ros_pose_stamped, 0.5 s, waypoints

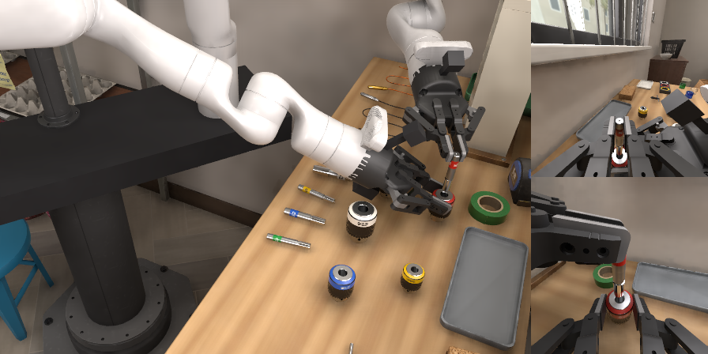R 570 497 49, 51 74 -44, 82 -57 0, 35. L 558 518 134, 88 -42 -21, -43 -90 0, 11. Camera 998 -17 617, -68 34 -66, 44 90 0
right_pose: {position: {x: 0.5697, y: 0.4967, z: 0.0493}, orientation: {x: -0.752, y: -0.392, z: -0.470, w: 0.245}}
right_gripper: {position: 0.0353}
left_pose: {position: {x: 0.5583, y: 0.5183, z: 0.1336}, orientation: {x: 0.757, y: -0.174, z: 0.614, w: 0.139}}
left_gripper: {position: 0.0108}

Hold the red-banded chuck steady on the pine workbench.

right_pose: {position: {x: 0.5698, y: 0.4967, z: 0.0493}, orientation: {x: -0.752, y: -0.392, z: -0.470, w: 0.245}}
right_gripper: {position: 0.0000}
left_pose: {position: {x: 0.5588, y: 0.5190, z: 0.1223}, orientation: {x: 0.756, y: -0.174, z: 0.616, w: 0.139}}
left_gripper: {position: 0.0004}
